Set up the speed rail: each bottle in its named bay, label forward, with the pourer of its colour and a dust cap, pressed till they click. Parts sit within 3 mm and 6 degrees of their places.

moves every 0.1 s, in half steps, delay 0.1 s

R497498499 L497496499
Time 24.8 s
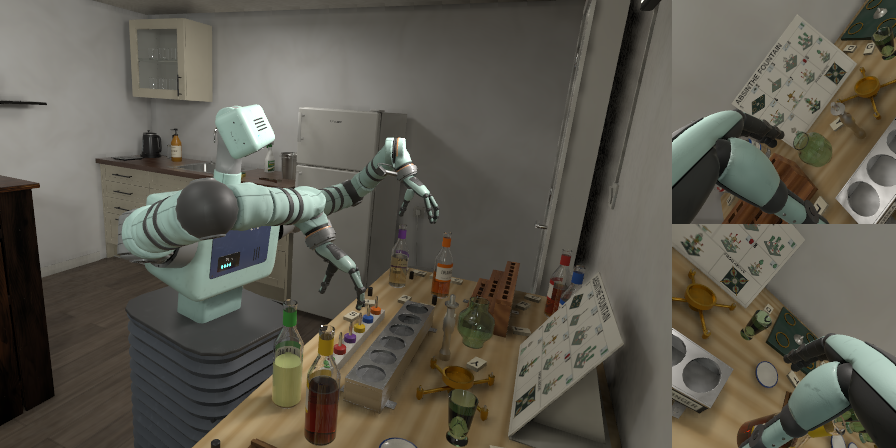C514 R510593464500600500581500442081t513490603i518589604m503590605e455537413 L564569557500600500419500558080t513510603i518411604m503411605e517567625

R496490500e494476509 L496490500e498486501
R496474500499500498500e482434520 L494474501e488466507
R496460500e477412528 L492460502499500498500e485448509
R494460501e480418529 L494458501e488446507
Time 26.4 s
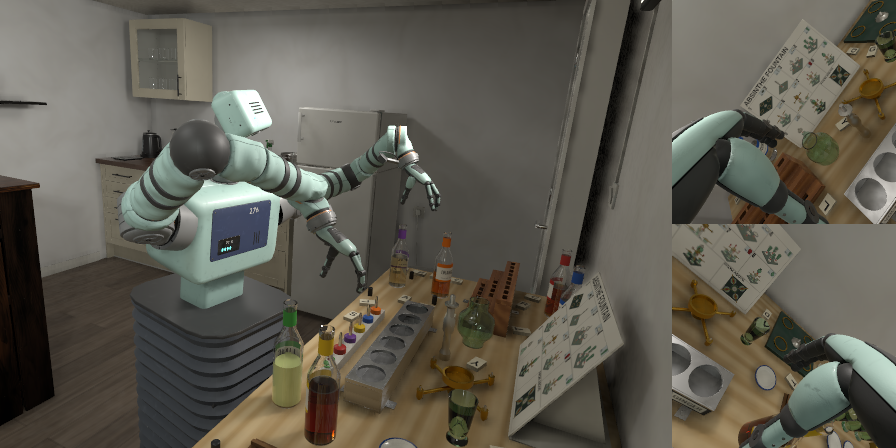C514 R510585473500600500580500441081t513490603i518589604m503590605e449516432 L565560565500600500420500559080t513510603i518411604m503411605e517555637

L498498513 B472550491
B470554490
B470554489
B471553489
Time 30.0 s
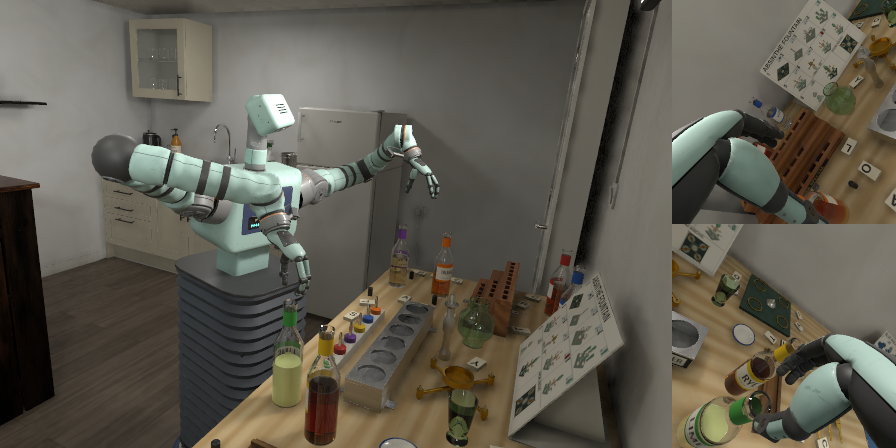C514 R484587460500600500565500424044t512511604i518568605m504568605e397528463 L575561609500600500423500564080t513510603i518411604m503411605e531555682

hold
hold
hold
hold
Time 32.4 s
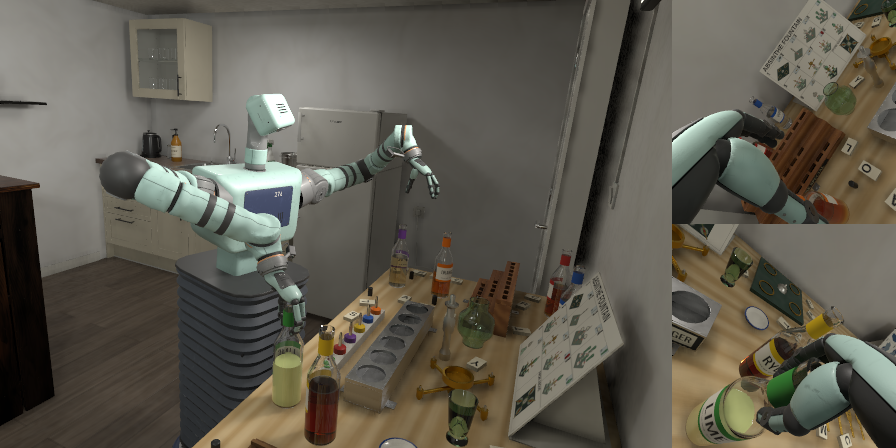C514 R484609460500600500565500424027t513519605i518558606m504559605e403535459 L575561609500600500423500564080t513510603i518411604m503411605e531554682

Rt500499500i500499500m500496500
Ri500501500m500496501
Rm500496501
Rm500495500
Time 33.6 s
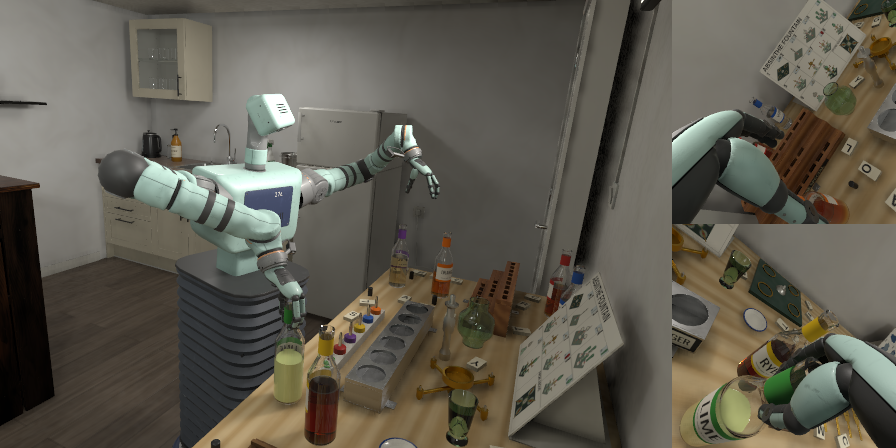C514 R485605460500600500566500425021t513521604i518556605m503554605e402533460 L575561609500600500423500564080t513510603i518411604m503411605e531555682

R534438517499480498500
R552430525499476498500i499486496
R567428534499472498500
R576430541499468498500
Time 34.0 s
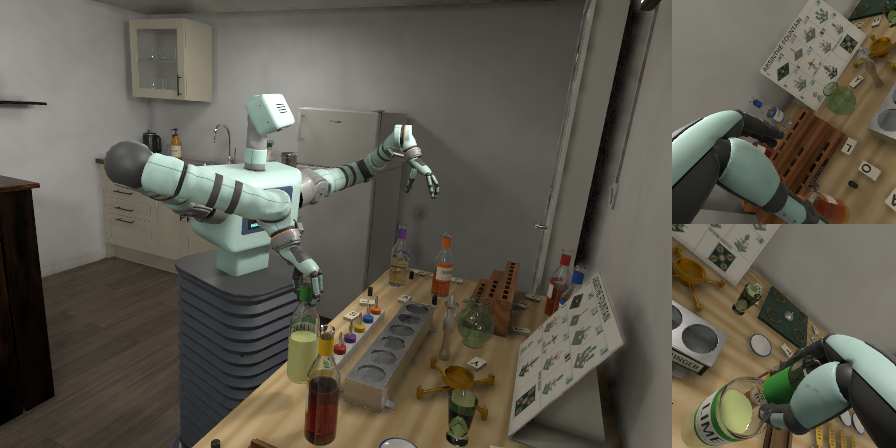C514 R496592465501600499579499438021t512521604i518556605m504554605e407528461 L575561609500600500423500564080t513510603i518411604m503411605e531554682

R580440548499468498500
R582450555498468497500e572478515
R583462560498468497500
R585474563498468497500
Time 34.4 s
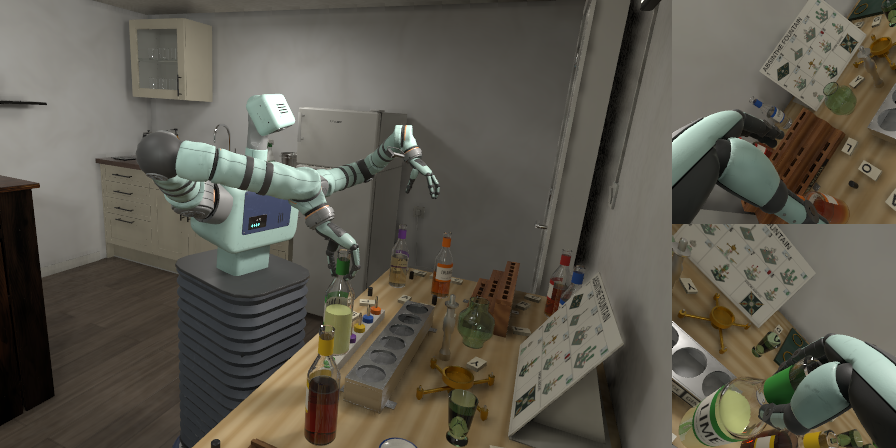C514 R515582477502600498591498459021t512521604i518556605m504554605e422524464 L575561609500600500423500564080t513510603i518411604m503411605e531555682

R584488566498468497500
R583500569499468498500
R579512569499468498500
R573520566498470497500
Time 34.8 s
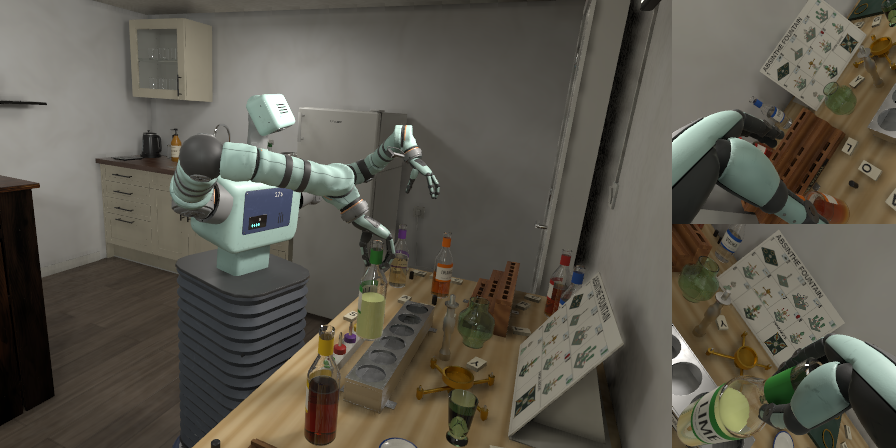C514 R534582492502600497598497483021t512521604i518556605m504554605e441526469 L575561609500600500423500564080t513510603i518411604m503411605e531555682

R560524557498472497500
R547524547498478497500
R531518533499484498500
R517512520499490498500
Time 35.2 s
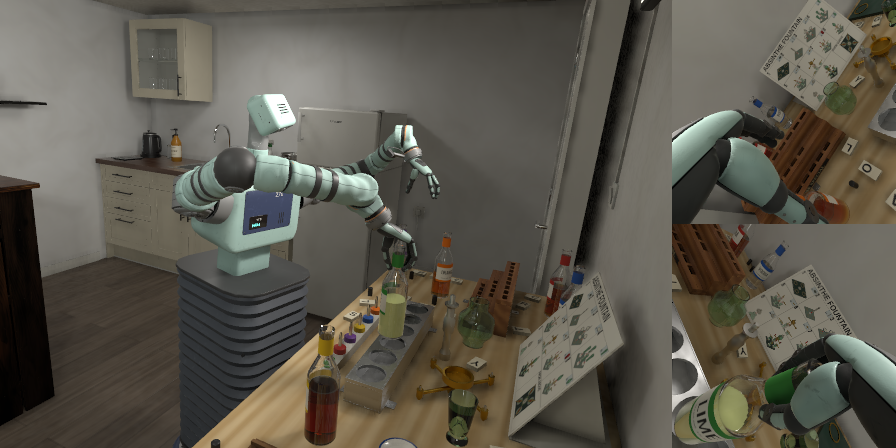C514 R546589503504600496600496501021t512521604i518556605m504553605e453532474 L575561609500600500423500564080t513510603i518411604m503411605e531555682

R505504509
hold
R496494500
hold
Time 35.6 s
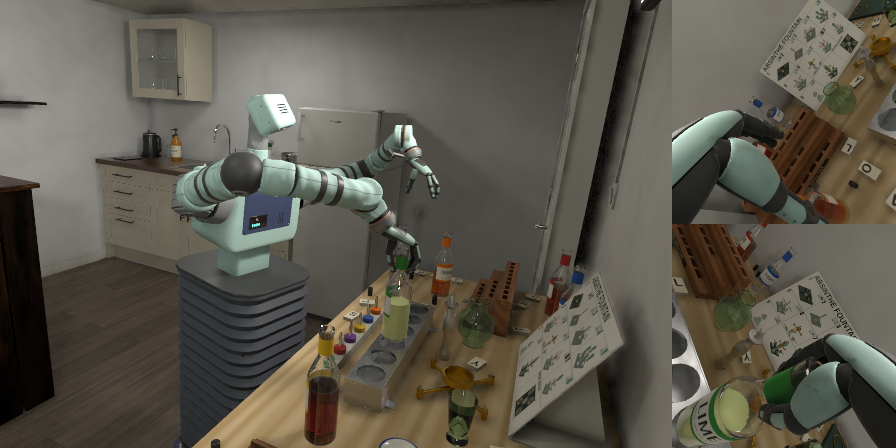C514 R547589503505600496600496502021t512521604i518556606m504553605e455533474 L575561609500600500423500564080t513510603i518411604m503411605e531554682

hold
Rt503518494i499486495m500496499
hold
R495494499
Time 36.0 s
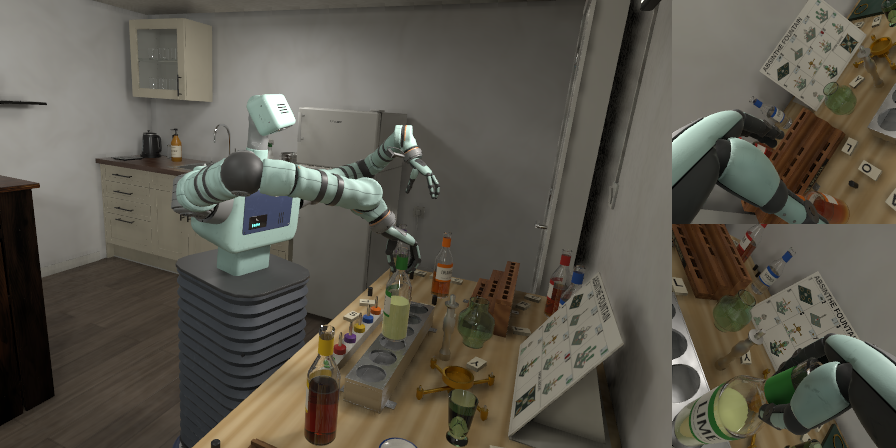C514 R547589503505600496600496502021t513521604i518556605m504553605e455533475 L575561609500600500423500564080t513510603i518411604m503411605e531555682

hold
hold
hold
R497496499500496500500
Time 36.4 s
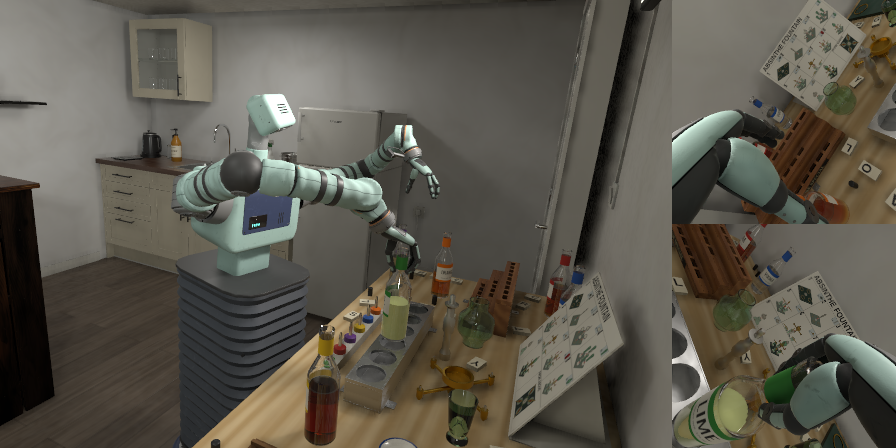C514 R547589503505600496600495502020t513522604i518556605m503553605e455533474 L575561609500600500423500564080t513510603i518411604m503411605e531555682

R496500498500494500500
R496504498500494500500
R496504498500494500500
R496504498
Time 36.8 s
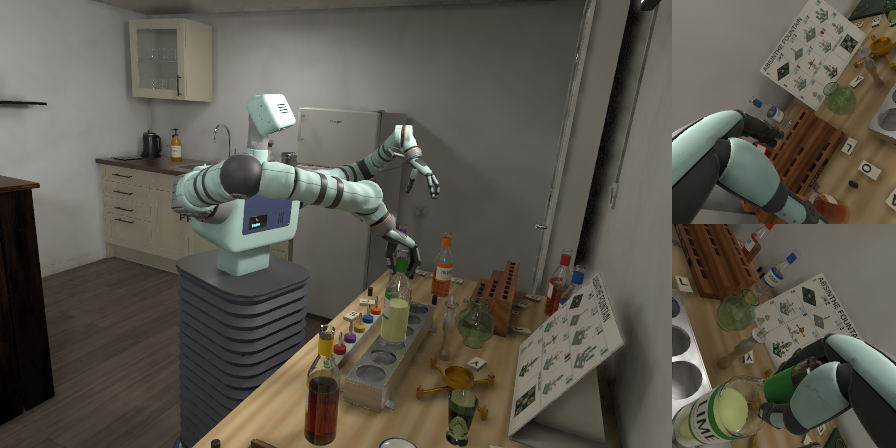C514 R547591502504600496600496506020t513522604i518556605m503553605e455534474 L575561609500600500423500564080t513510603i518411604m503411605e531555682

R496506500502498499500
R496512500
R496518500
R496528500
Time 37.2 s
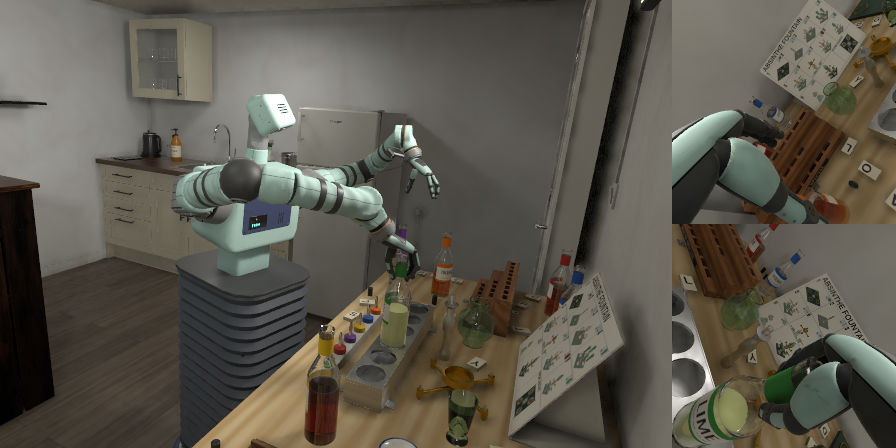C514 R547595502505600497600496507020t513522604i518556605m503553605e455537473 L575561609500600500423500564080t513510603i518411604m503411605e531555682

R496538500
R497538499t501517495m500497499
R497530499
R496520500
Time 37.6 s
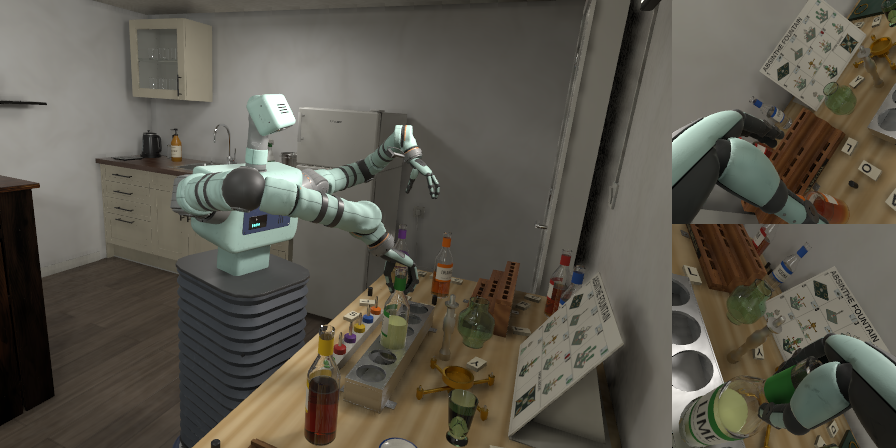C514 R547604502505600497600496507021t513521604i518556605m503553605e456541472 L575561609500600500423500564080t513510603i518411604m503411605e531555682

R496510500
R496506500
R496504500
R496500500
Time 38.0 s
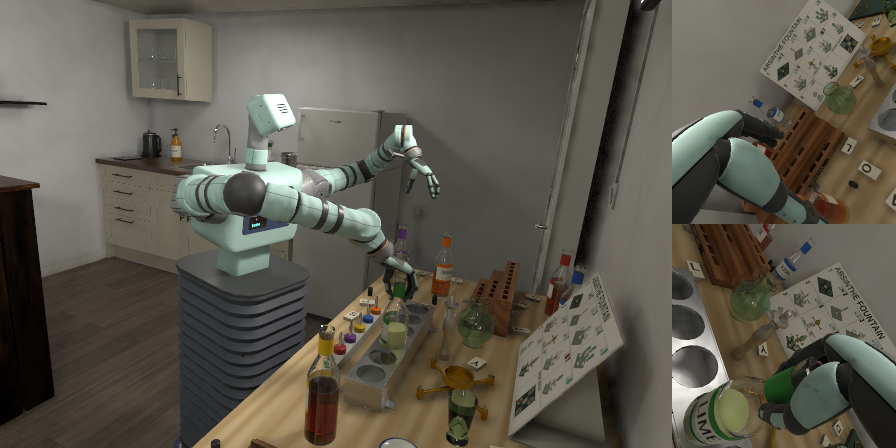C514 R547607502505600497600495507021t513521604i518556605m503553605e457543472 L575561609500600500423500564080t513510603i518411604m503411605e531555682

hold
hold
hold
R497500499t501513496i499489496m500498499
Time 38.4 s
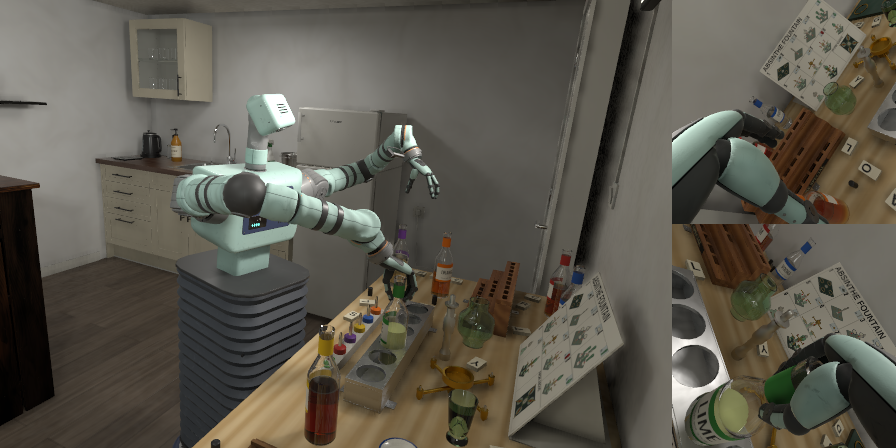C514 R547607502505600497600496507020t513522604i518556605m503553605e457543472 L575561610500600500423500564080t513510603i518411604m503411605e531554682

Rt500505499i500496499m500499500
Rt500499500i500501500m500501500
Rt500499500i500501500m500502500
Rt500498500i500502500m500503500
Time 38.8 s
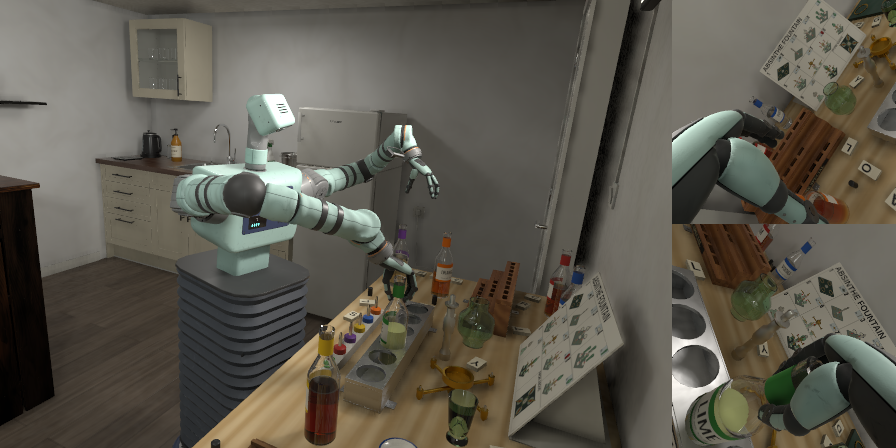C514 R547608502505600497600496507024t513520604i518558605m503554605e457543472 L575561610500600500423500564080t513510603i518411604m503411605e531554682

Rt500498500i500502500m500503500
Rt500495500i500505500m500507500
Rt500491500i500509500m500511500
Rt500493500m500510500
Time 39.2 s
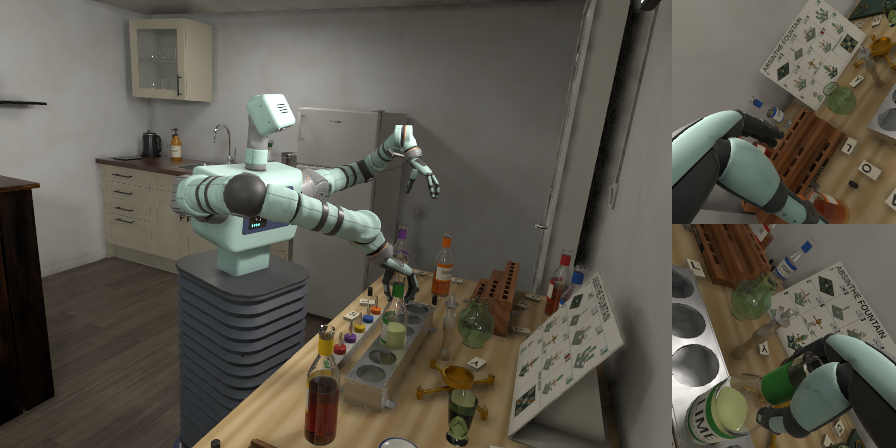C514 R547608502505600497600496507035t513515604i518563606m503562605e457544472 L575561609500600500423500564080t513510603i518411604m503411605e531554682

hold
hold
hold
hold
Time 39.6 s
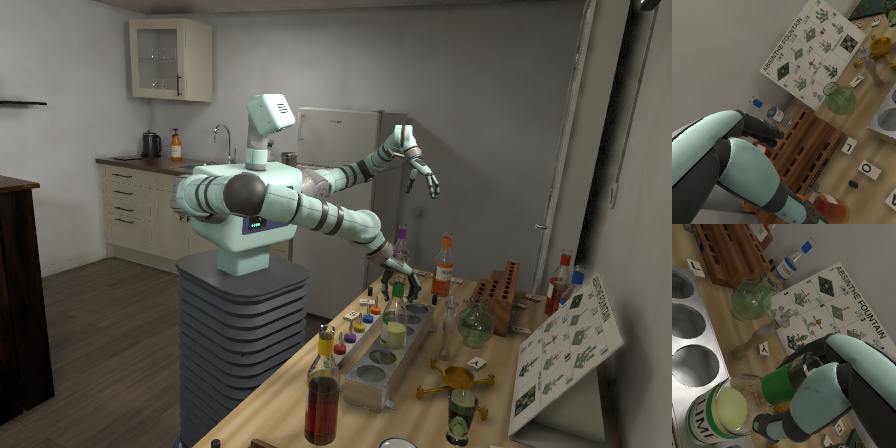C514 R547608502505600497600496507044t512511604i518568605m503568605e457543472 L575561610500600500423500564080t513510603i518411604m503411605e531554682

hold
R496482500
R496464500
R497446499
